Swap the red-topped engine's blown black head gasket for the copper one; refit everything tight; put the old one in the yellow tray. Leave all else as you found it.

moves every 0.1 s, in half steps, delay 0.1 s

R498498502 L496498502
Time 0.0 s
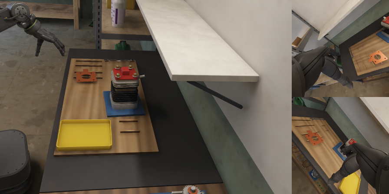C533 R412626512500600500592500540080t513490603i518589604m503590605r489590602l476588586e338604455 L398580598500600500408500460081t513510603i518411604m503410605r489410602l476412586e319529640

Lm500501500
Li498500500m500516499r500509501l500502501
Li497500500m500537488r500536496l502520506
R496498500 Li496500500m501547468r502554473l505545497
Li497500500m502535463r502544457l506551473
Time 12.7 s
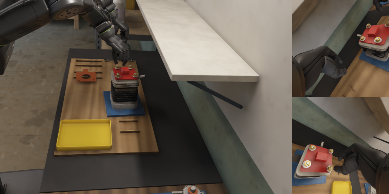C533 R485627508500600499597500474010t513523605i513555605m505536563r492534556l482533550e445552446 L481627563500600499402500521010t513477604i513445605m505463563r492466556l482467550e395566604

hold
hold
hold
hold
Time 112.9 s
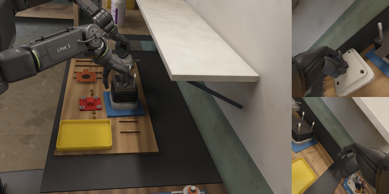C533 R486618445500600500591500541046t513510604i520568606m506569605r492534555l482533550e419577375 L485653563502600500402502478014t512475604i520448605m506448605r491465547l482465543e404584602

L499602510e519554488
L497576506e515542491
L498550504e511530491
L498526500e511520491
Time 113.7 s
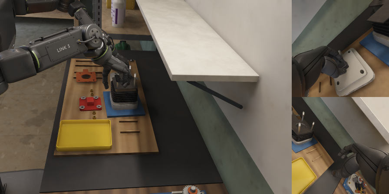C533 R486618445500600500591500541046t513510604i520568606m506569605r492534555l482533550e419577375 L485672565503600500402503478014t512475604i520448605m506448605r491464547l482465543e407594600

Lt500501500i500499500m500499500r500501500
Lt500501500i500499500m500499500
Lt500501500i500498500m500498500
Lt500502500i500498500m500498500
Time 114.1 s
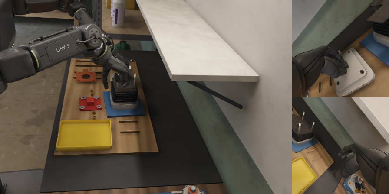C533 R486618445500600500591500541046t513510604i520568606m506569605r492534555l482533550e419577375 L485672565503600500402503478019t512477604i520446605m506446605r491465547l482465543e407594600

Lt500505500i500494500m500495500r500500501l500500501
Lt501511500i500489500m500490500r500501503l500501503
Lt501512500m500491500
Lt501511500m499494500r500501506l500501504
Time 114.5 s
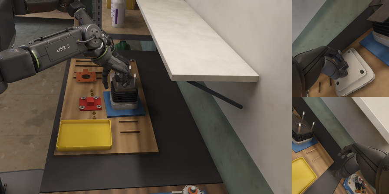C533 R486618445500600500591500541046t513510604i520568606m506569605r492534555l482533550e419577375 L485673565503600500402503478039t513487604i520436605m506436606r492466550l482466545e407594600

hold
Ll500500503
Lr500500502
Lt500500499
Lt500499500l501500501
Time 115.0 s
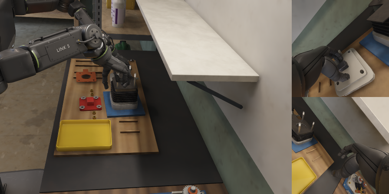C533 R486618445500600500591500541046t513510604i520568606m506569605r492534555l482533550e419577375 L485673565503600500402503478044t513491604i520435605m505435606r492467555l482467549e407594600

Lt499497500
Lt499496501
Ll500501501
Lt500496500
hold
L498484500t500497500
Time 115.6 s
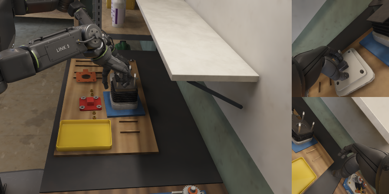C533 R486618445500600500591500541046t513510604i520568606m506569605r492534555l482533550e419577375 L485672565503600500402503478040t513487604i520435605m505435606r492467555l482468550e407594600

L496458500t500498500
L496442502494494501500t500495500i500505500m500506500
L495450506485486509500t500495500
L497464506476480514500i500505500m500506500
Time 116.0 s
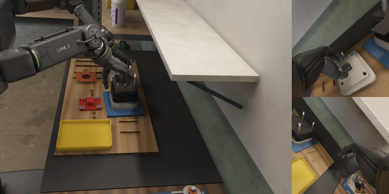C533 R486618445500600500591500541046t513510604i520568606m506569605r492534555l482533550e419577375 L485665565501600497403500475032t513483605i520438605m505439606r492467555l482468550e405590602

L499470508470476517500t500496500i500505500m500504500
L497474508468476517500i500502499m500502499e498488502
L495474508468476519500t501487497i499506499m500507498r500499499l500499498e498490502
L495472506470476517500t500498500i500501500m500501500r500499500l501500500e498494502
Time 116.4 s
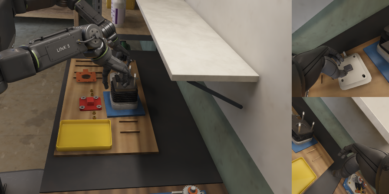C533 R486618445500600500591500541046t513510604i520568606m506569605r492534555l482533550e419577375 L484659565491596475410481461017t513474603i520444605m505445604r492466555l482467549e404588603

L495472506470474517500t501491498i499505500m500505499r500500499l501500499e498496502
L495474508470474517500t499505501i500499501m500498501r500500501l500500501
L495476508470474519500
L495478506468476519500m500497501
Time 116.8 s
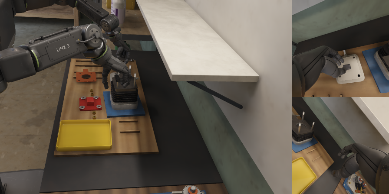C533 R486618445500600500591500541046t513510604i520568606m506569605r492534555l482533550e419576375 L484655566487590458419466453018t513476604i520444605m505445605r492466555l482467550e403587603

L495480506468476517500
L496482504470476517500
L494484501470474517500
L494484499470474519500
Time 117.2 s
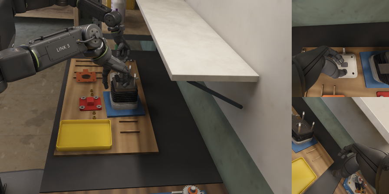C533 R486618445500600500591500541046t513510604i520568606m506569605r492534555l482533550e419576375 L483651566486576437433446449022t512478604i520444606m505444605r492466555l482467550e402589604

L494488499470474519500
L494490497470476519500
L495492493468476517500
L495494489468474517500
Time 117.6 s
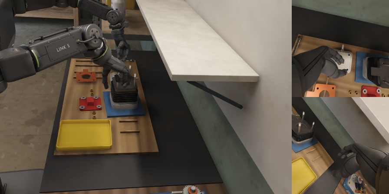C533 R486618445500600500591500541046t513510604i520568606m506569605r492534555l482533550e419576375 L483649565489563423447431452022t512478604i520444606m505444605r492466555l482467550e402591604

L495498485470474517500
L496502481470476517500
L496508478470476517500
L497512474470474517500e504518496
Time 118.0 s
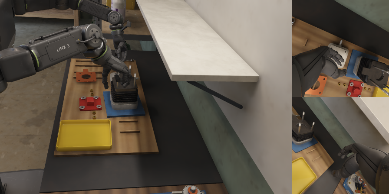C533 R486618445500600500591500541046t513510604i520568606m506569605r492534555l482533550e419576375 L483649561497543410464415460022t512478604i520444606m505444605r492466555l482467550e401595605

L497516472470474519500e507520495
L497516470468474517500e502522496
L497518468468474517500
L497520468470474517500
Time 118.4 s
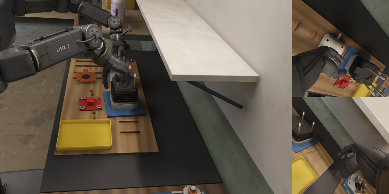C533 R486618445500600500591500541046t513510604i520568606m506569605r492534555l482533550e419576375 L483651555508527404478407472022t512478604i520444606m505444605r492466555l482467550e401598604

L495522465470476519500
L495520465470476517500
L495520465468476517500
L497518470470476515500
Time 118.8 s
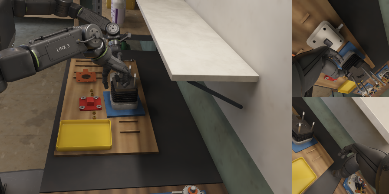C533 R486618445500600500591500541046t513510604i520568606m506569605r492534555l482533550e419576375 L483655548522508403494401490022t512478604i520444606m505444605r492466555l482467550e401604604

L497516474475480513500
L498510482483486510500
L497506490491492505500
hold
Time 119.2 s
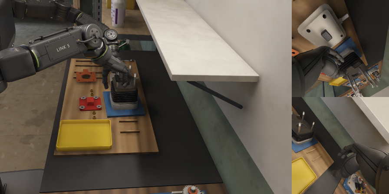C533 R486618445500600500591500541046t513510604i520568606m506569605r492534555l482533550e419576375 L484657545530500405500400500022t512478604i520444606m505444605r492466555l482467550e400608603

hold
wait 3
L500498500
hold
hold
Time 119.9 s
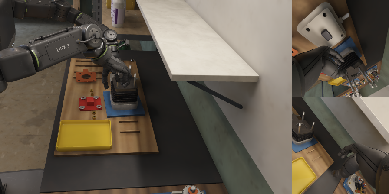C533 R486618445500600500591500541046t513510604i520568606m506569605r492534555l482533550e419576375 L484657545530500405500400500022t512478604i520444606m505444605r492466555l482467550e400608603

hold
L502498478
L508498459
L514496445
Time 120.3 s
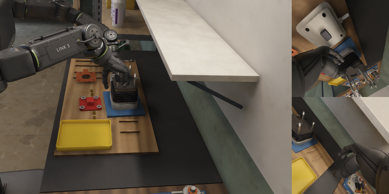C533 R486618445500600500591500541046t513510604i520568606m506569605r492534555l482533550e419576375 L484657543530500405500400500022t512478604i520444606m505444605r492466555l482467550e402608602

L513496449
L508496465
L502498484
hold
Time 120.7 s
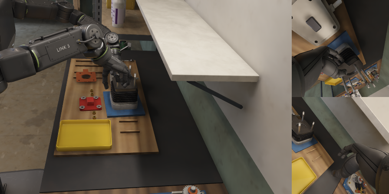C533 R486618445500600500591500541046t513510604i520568606m506569605r492534555l482533550e419576375 L487657535530500405500400500022t512478604i520444606m505444605r492466555l482467550e405608599

Lt500497500i500504500m500503500
Lt500495500i500506500m500505500
Lt500495500i500506500m500505500
Lt500496500i500506500m500505500
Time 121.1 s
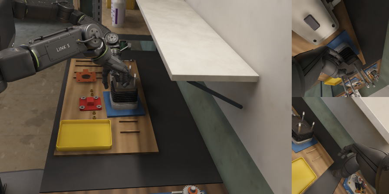C533 R486618445500600500591500541046t513510604i520568606m506569605r492534555l482533550e419576375 L487657535530500405500400500013t513474604i520449606m505448605r492466555l482467550e405608599

Lt500496500i500506500m500505500
Lt500496500i500507500m500505500
Lt500496500i500506499m500506500
Lt500496500m500506500
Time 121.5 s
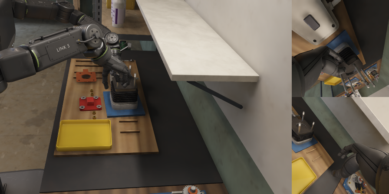C533 R486618445500600500591500541046t513510604i520568606m506569605r492534555l482533550e419576375 L487657535530500405500400500004t513470604i520455606m505453606r492466555l482467550e405608599

L498498500498500500500t500496500i500502499
L498492500490500497500t501494498i499504499m500503498
L498488500482500494500t502480491i497511495m499509494r500500498l501500498
L496486502477500492500t504469482i495518491m498515489
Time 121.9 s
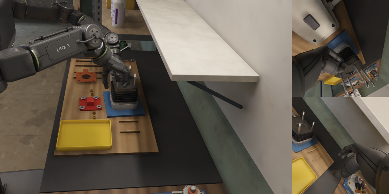C533 R486618445500600500591500541046t513510604i520568606m506569605r492534555l482533550e419576375 L487656535530497405499400503000t513468605i520457606m505457606r492466555l482467550e404610600

L498484500475500491500t505467479i494519490m499516489r500500497
L498482500475500491500t505467480l500500498e486544495
L498484502477500492500m498516490r500500498e487546493
L496490502t506467480r500500498l500500498e491536493
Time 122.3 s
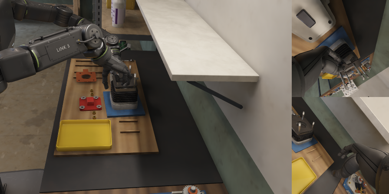C533 R486618445500600500591500541046t513510604i520568606m506569605r492534555l482533550e419577375 L487652534529479407494402520000t512467604i520459605m505457604r492466552l482467547e401617599

L496494502492500497500r500500498l501499498
hold
Lr500500498l500500498
L498498502
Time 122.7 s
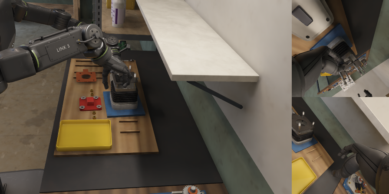C533 R486618445500600500591500541046t513510604i520568606m506569605r492534555l482533550e419576375 L487652534529476407493403523000t512467604i520459605m506457605r492466550l483466545e401619599

hold
L498494502r500499498l500499499
L496488502498500500500
L496486502
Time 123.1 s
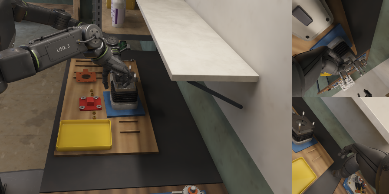C533 R486618445500600500591500541046t513510604i520568606m506569605r492534555l482533550e419576375 L487651534529476407493403523000t512467604i520459605m506457605r492466548l482466544e401619599

L498484500496500500500
L498484500
L496484500496500498500t506466479r499499499l500499499
L496486502e498508498
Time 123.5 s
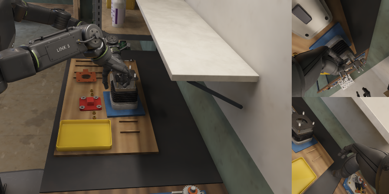C533 R486618445500600500591500541046t513510604i520568606m506569605r492534555l482533550e419576375 L487649534529475408493403524000t512467604i520459605m506457605r492465548l482465543e400618599

L496486502e498510498
L498484502496500500500
L498484502
L498484502496500498500
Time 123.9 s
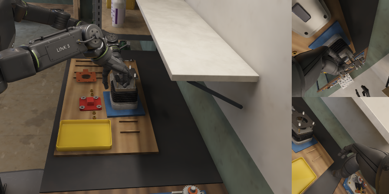C533 R486618445500600500591500541046t513510604i520568606m506569605r492534555l482533550e419577375 L487646534529473408492404526000t512467604i520459605m506457605r491465547l482465543e400619600

L498486500496500498500
L496486500
L496486502
L498484502496500500500
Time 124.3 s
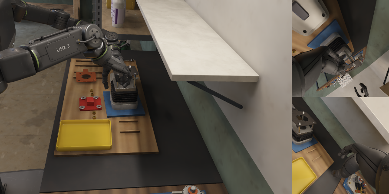C533 R486618445500600500591500541046t513510604i520568606m506569605r492534555l482533550e419576375 L487644534529471409491404527000t512467604i520459605m506457605r491465547l482465543e399619600

L498484502
L498484500
L496484500498500498500
L498484500496500498500
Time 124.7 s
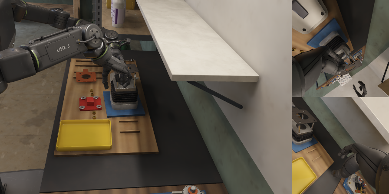C533 R486618445500600500591500541046t513510604i520568606m506569605r492534555l482533550e419576375 L487641534529470409491405529000t512467604i520459605m506457605r491465547l482465543e399618600

L498484500
L498486500
L496486500498500500500
L496486500
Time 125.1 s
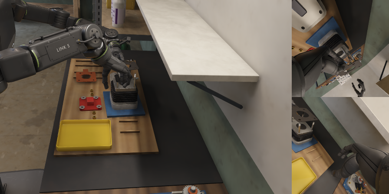C533 R486618445500600500591500541046t513510604i520568606m506569605r492534555l482533550e419576375 L487639534529469410491405530000t512467604i520459605m506457605r491465547l482465543e399618601

L498488500
L498492502498500498500
hold
hold
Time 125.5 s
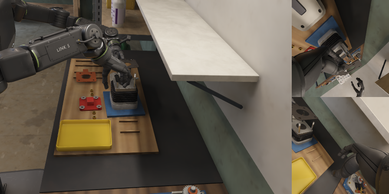C533 R486618445500600500591500541046t513510604i520568606m506569605r492534555l482533550e419576375 L487637535529468410490405531000t512467604i520459605m506457605r491465547l482465543e399618601

hold
L481482490502504500500
L458468480508510501500
L427468466514518503500
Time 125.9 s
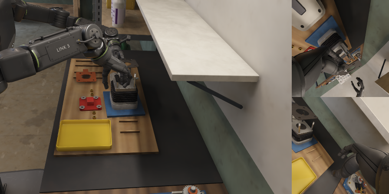C533 R486618445500600500591500541046t513510604i520568606m506569605r492534555l482533550e419576375 L485636534527468409490405530000t512467604i520459605m506457605r491465547l482465543e398616602

L402480454518524504500
L391488447520528502500e477464526
L387494442522530502500
L398500433524530502500
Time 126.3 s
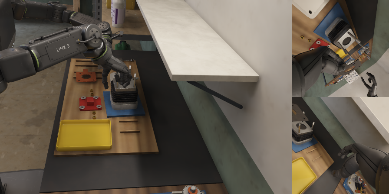C533 R486618445500600500591500541046t513510604i520568606m506569605r492534555l482533550e419576375 L466633524512481403496402518000t512467604i520459605m506457605r491465547l482465543e393610607

L416510421528530503500
L445524406532530501500
L476536397534528497500
L503546392537524496500e602478422
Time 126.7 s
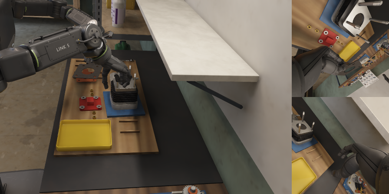C533 R486618445500600500591500541046t513510604i520568606m506569605r492534555l482533550e419576375 L454637507495500400499400500000t512467604i520459605m506457605r491465547l481465543e401606603

L519550389537522494500e606478404
L527554388535520493500e604478388
L527554388535520493500e595486373
L527552392535518493500
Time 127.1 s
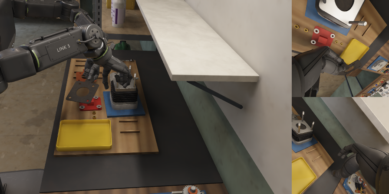C533 R486618445500600500591500541046t513510604i520568606m506569605r492534555l482533550e419577375 L458646490483520403495402481000t512467604i520459605m506457605r491465547l482465543e420602584

L526548398533518493500
L520540418527514495500t507466479m498515491r500499500
L514528443519510496500
L505514470
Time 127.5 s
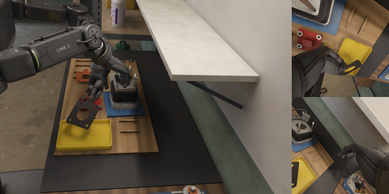C533 R486618445500600500591500541046t513510604i520568606m506569605r492534555l482533550e419576375 L462656472473538412489408463000t513467604i520459605m505457605r491464547l482465543e430602563

hold
hold
hold
hold
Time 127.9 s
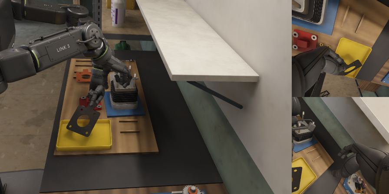C533 R486618445500600500591500541046t513510604i520568606m506569605r492534555l482533550e419576375 L463657470472541413488409461000t513467604i520459605m505457605r491464547l482465543e430602561

hold
L496520496
L495540491
L493550491
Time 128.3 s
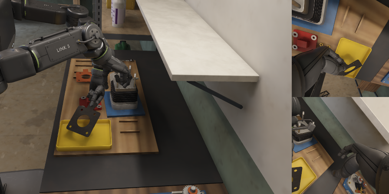C533 R486618445500600500591500541046t513510604i520568606m506569605r492534555l482533550e419576375 L463660469472541413488409461000t513467604i520459605m505457605r491464547l482465543e430604560

L493546491
L492538495
L494528497e499512490
L494516497
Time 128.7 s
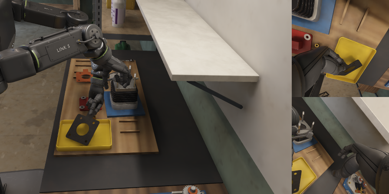C533 R486618445500600500591500541046t513510604i520568606m506569605r492534555l482533550e419576375 L462668468472541413488409461000t513467604i520459605m505457605r491464547l482465543e430608557

L495508493t505473486i496513494m499511494
L495504493t501490496i499505498m500504498
Lt500501500i500499500m501500500
Lt500501500m500499500
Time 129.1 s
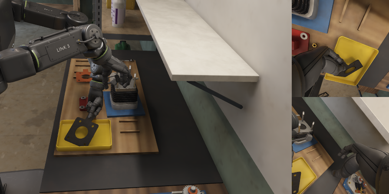C533 R486618445500600500591500541046t513510604i520568606m506569605r492534555l482533550e419576375 L462669466472541413488409461000t513468604i521458605m506457605r491464547l482465543e430609556

Lt500501500i500498500m500498500
Lt500502500i500498500m500498500
Lt500505499i500492500m500493499r500501501l500501501
Lt500510500i500487500m500489500l501502502
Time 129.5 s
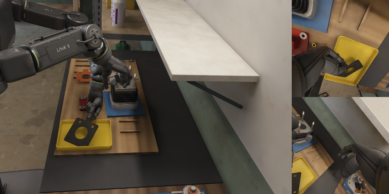C533 R486618445500600500591500541046t513510604i520568606m506569605r492534555l482533550e419576375 L462669466472541413488409461003t512470604i520455606m505454605r491464547l482465543e430609556

Lt500507500r500502505l501503503
Li500494500r500501503l501501504
Lm500498500r500501506
Lm500499500l500500502
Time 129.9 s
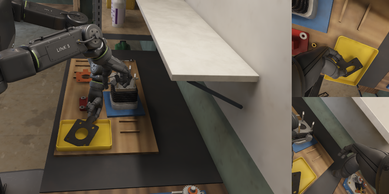C533 R486618445500600500591500541046t513510604i520568606m506569605r492534555l482533550e419576375 L462669466472541413488409461022t512478604i520443606m505443605r491466551l482467546e430609556

Ll500501502
Lr500500502l500500501
Lm500501500l500500501
Ll500500501
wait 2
L503492514
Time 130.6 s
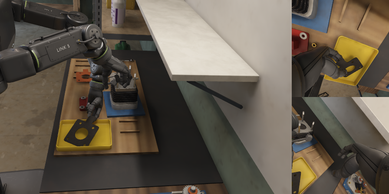C533 R486618445500600500591500541046t513510604i520568606m506569605r492534555l482533550e419576375 L462669466472541413488409461022t512478604i520443606m505443606r492466556l482467549e430609556

L507486527
L511474533
L510464535
L510438537
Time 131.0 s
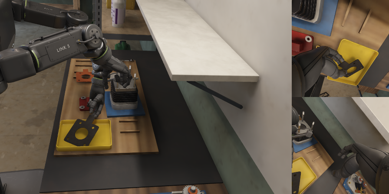C533 R486618445500600500591500541046t513510604i520568606m506569605r492534555l482533550e419576375 L464666471473541413488409461022t512478604i520443606m505443606r492466556l482467549e430607560

L510416541500502500500t500503501i500497500m500497500
L503410549499512492500t500509501i500491500m500491500e493446546
L494420556498526484500t500514501i500486500m500486500e489454549
L484440563499542474500t500517500i499484500m500484500
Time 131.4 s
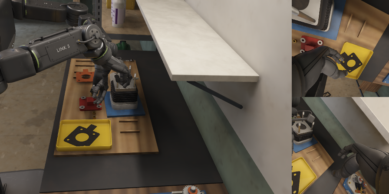C533 R486618445500600500591500541046t513510604i520568606m506569605r492534555l482533550e419577375 L465651480469542415481409463038t512486605i520435606m505435606r492466556l482467549e428598569

L477456566497552466500t500518500i499483500m500483500
L473468568496558461500t500514499i500487499m500487499
L469470567496560461500
L467472569496560461500
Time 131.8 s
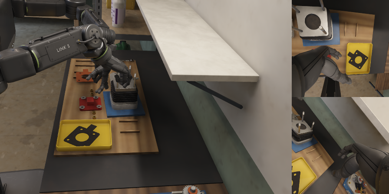C533 R486618445500600500591500541046t513510604i520568606m506569605r492534555l482533550e419577375 L460644492452550428450417476074t512504605i520417605m506417605r492466556l482467549e423595580

L467474569496560461500i500499500m500499500
L467476569496560461500e465490553
L469480567498560462500
L469486567498560462500
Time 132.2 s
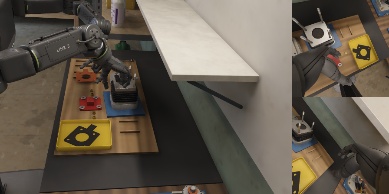C533 R486618445500600500591500541046t513510604i520568606m506569605r492534555l482533550e419576375 L454640505442562447426432501076t512505604i520416605m506416605r492466556l482467549e416593590

L469490569496560461500
L468498575496562461500
L467506585496562461500
L466518595498560462500
